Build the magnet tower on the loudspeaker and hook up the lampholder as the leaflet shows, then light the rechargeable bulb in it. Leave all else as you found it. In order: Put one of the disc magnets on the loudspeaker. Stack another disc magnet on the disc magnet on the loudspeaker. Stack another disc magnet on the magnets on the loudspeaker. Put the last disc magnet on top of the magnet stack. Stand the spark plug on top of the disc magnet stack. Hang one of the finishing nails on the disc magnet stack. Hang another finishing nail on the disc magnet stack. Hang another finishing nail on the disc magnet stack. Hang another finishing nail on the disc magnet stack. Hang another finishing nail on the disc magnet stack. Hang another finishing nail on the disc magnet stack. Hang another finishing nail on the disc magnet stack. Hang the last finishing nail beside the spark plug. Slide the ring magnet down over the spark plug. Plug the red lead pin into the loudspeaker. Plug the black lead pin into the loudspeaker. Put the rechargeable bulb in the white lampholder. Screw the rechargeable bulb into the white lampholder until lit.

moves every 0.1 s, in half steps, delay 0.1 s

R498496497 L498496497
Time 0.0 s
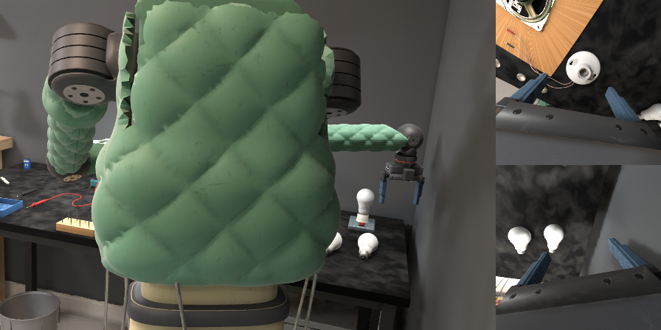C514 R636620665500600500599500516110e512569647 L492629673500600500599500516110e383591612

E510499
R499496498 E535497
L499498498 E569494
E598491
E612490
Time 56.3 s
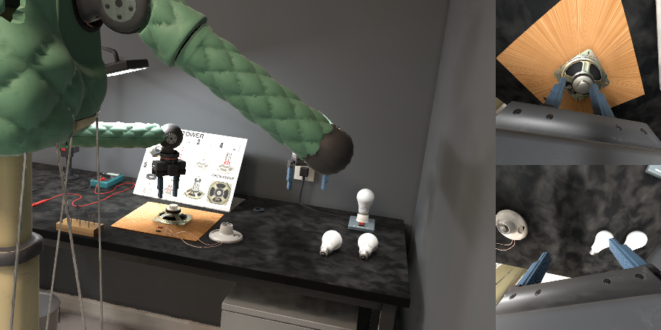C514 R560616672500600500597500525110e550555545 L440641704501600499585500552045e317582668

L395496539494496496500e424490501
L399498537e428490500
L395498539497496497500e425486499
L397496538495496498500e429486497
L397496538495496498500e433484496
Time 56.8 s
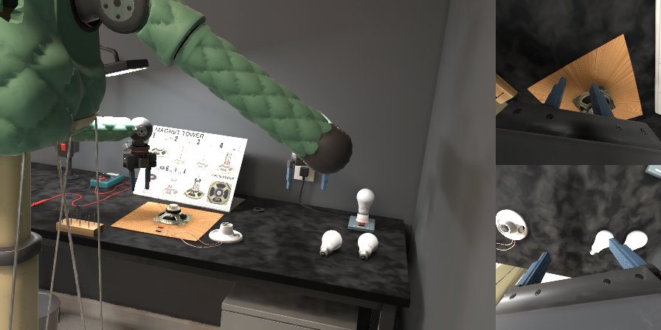C514 R560616672500600500597500525110e550555545 L413641715504600495584499555045e294579668

L397498538495496498500e435482495
L393496539496496495500e435480495
L397496538496496495500e440480493
L397498538495498498500e445480494
L397496540495498498500e449478494
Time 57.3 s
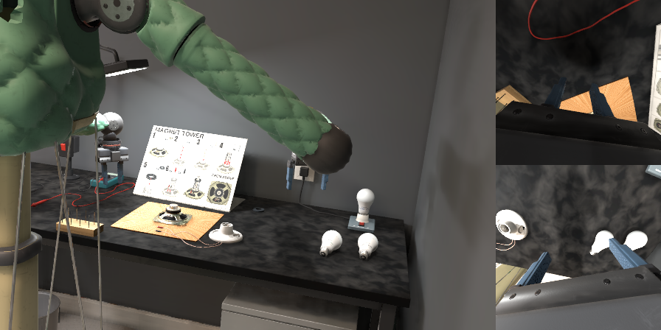C514 R560616672500600500597500525110e550555545 L386640725508599491581499558045e273574665

L395496539497496497500e449478493
L395496539497496497500e451476492
L399498537495496498500e458478494
L396498541495496498500e460478495
L395498539497496497500e462478494
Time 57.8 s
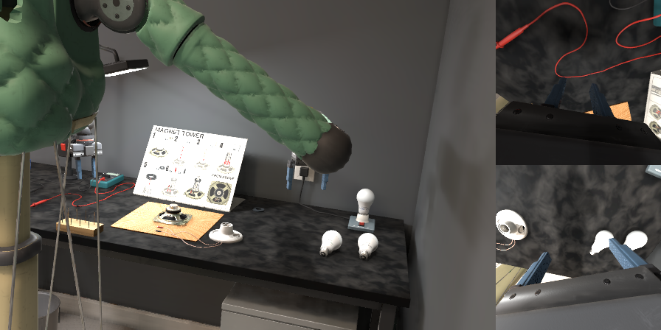C514 R560616672500600500597500525110e550555545 L359640736511599488580499560045e257567662

L397496538496496495500
L395496539496496495500
L393498539495496498500
L395496539495496498500
L397496538497498497500
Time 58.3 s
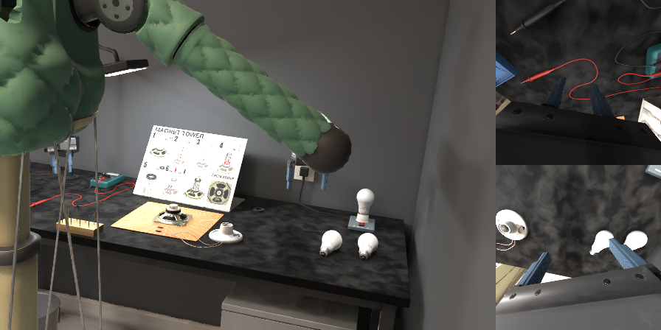C514 R560616672500600500597500525110e550555545 L332640747514598484577499563045e245561659

L399496537497498497500e486478507
L397496538497496497500
L397496540497496497500
L395498539495496498500
L399496537495496498500
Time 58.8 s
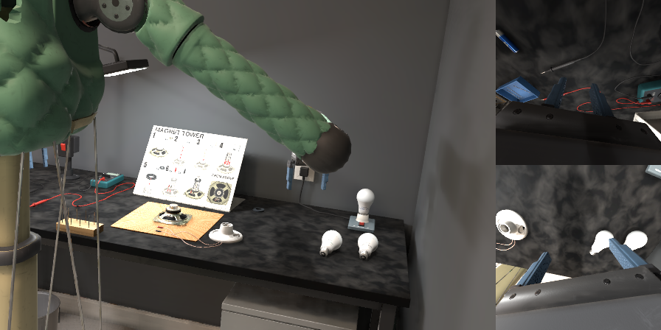C514 R560616672500600500597500525110e550555545 L305640757518596481576499565045e239555658

L395498539497496497500
L397500538497496497500
L399506537497496497500e526488533
L408528534497496497500e542496541
L419546530497496497500
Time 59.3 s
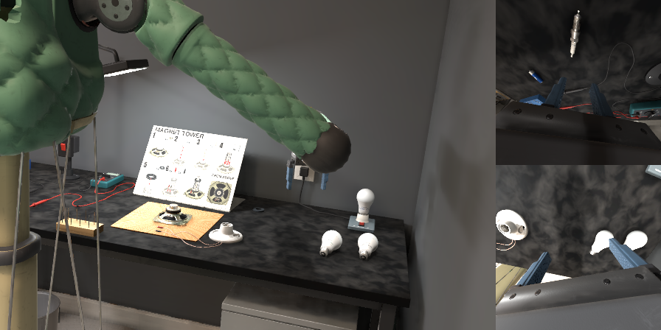C514 R560616672500600500597500525110e550555545 L278640768522595477573499568045e239552661

L447552518497498499500
L468542511
L486526503501500502500
L493512498500500500500
hold
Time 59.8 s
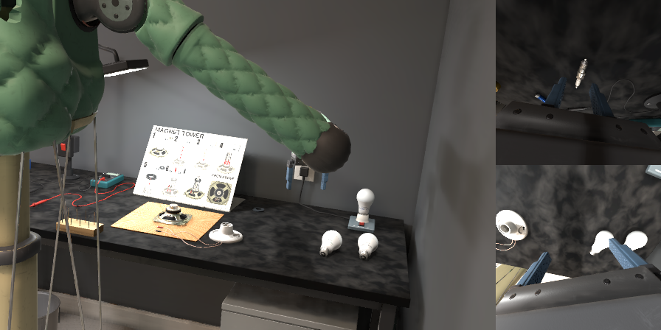C514 R560616672500600500597500525110e550555545 L265652773524594476572500570045e248554668

hold
hold
hold
hold
hold
hold
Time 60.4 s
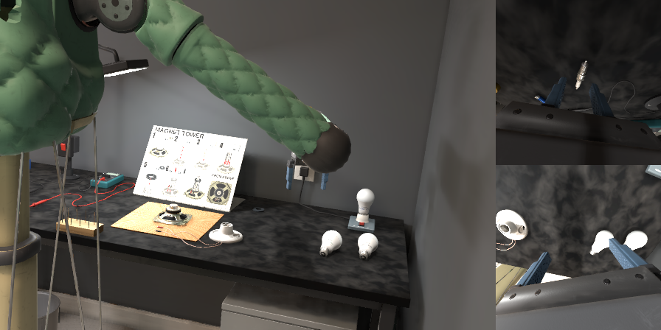C514 R560616672500600500597500525110e550555545 L265652773524594475572500570045e249554668

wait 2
L509512495
L516528492500502500500
L514534491
L504530494
L499526496
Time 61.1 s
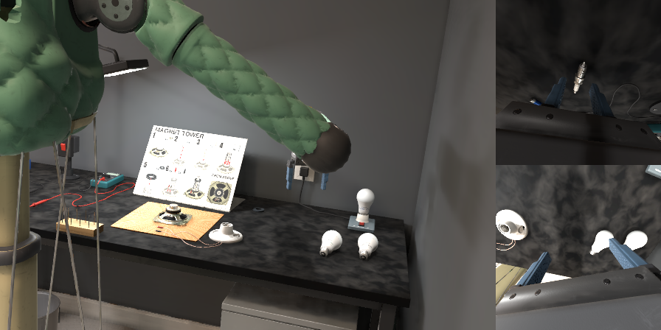C514 R560616672500600500597500525110e550555545 L267658772524594475573500569045e252556669

L499522498
L499510498
hold
hold
L499498496501500502460
L499498496500500500460
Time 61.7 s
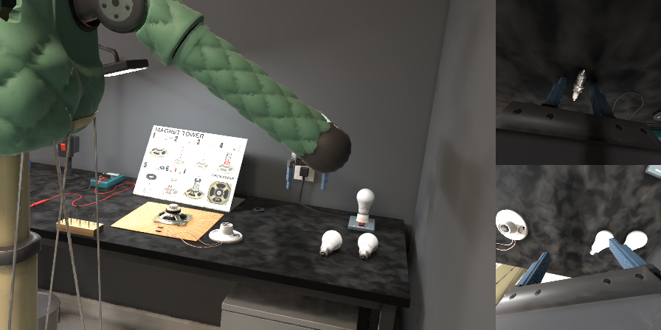C514 R560616672500600500597500525110e550555545 L267662772524594475572500569045e256557670

L499496496500500500461
hold
hold
hold
L503468497
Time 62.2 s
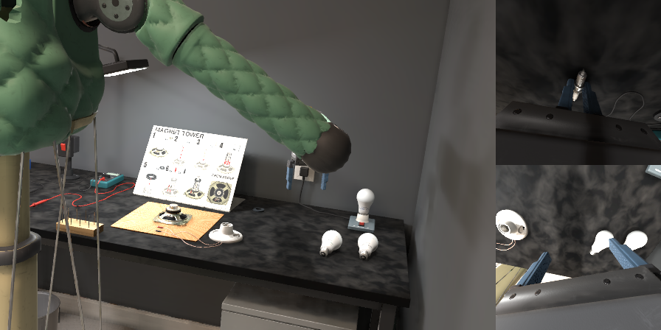C514 R560616672500600500597500525110e550555545 L267662772524594475573500569018e256557670

L507436495502502499500
L516410492511508500500e438474473
L533406484520512502500e425472462
L550404478524514502500e426472458
L565416473525516500500
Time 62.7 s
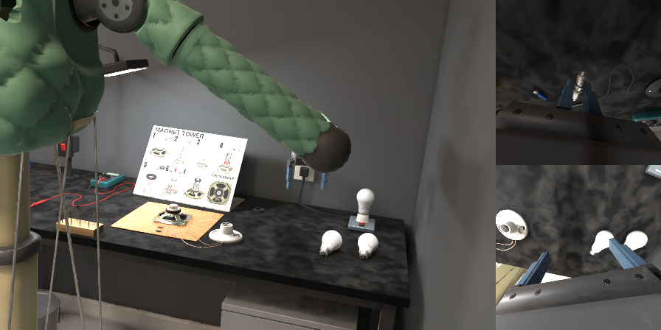C514 R560615672500600500597500525110e550555545 L272644771520596483577495564018e240552662

L581434470527518499500
L590456466528518501500
L598476464526518502500
L599488461526516502500
L602496458526516502500
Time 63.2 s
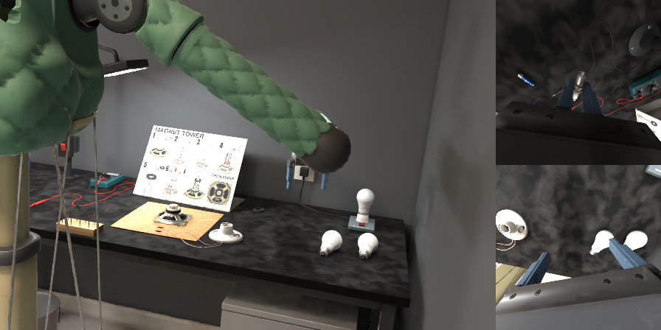C514 R560616672500600500597500525110e550555545 L294632763518598504586483548018e227549652

L600498459526516502500e511518494
L600498459524516502500e516520499
L603498460524516502500e521526499
L603500460524516502500e525534500
L601500461526516502500e528536501
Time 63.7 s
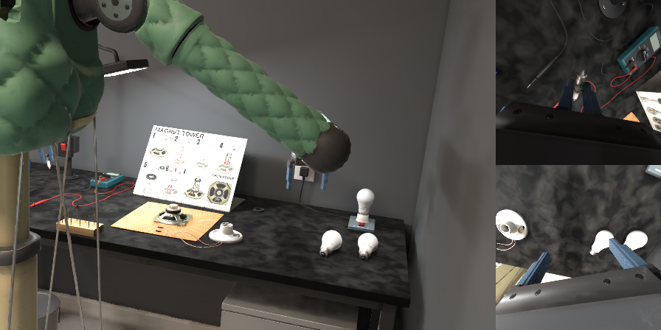C514 R560616672500600500597500525110e550555545 L321632752517596523592476531018e227553648

L600498459526516502500
L600496459524514502500
L600498459524514502500
L600498459526516502500
L600496459526516502500e549544502
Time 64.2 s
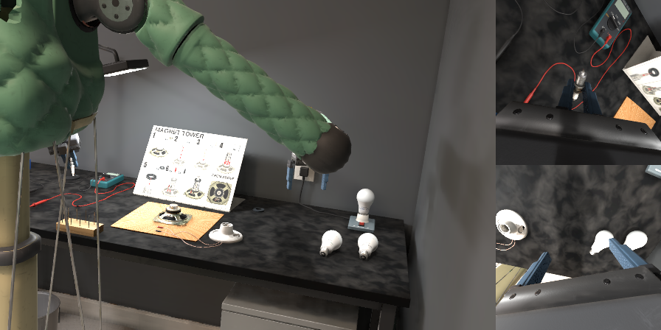C514 R560616672500600500597500525110e550555545 L348632742519589542596474512018e234562647

L604496457526516502500e554546504
L603498460524516502500e558548503
L602498458524516502500e561550500
L600496459526516502500e563548499
L602496458526516502500e567550498
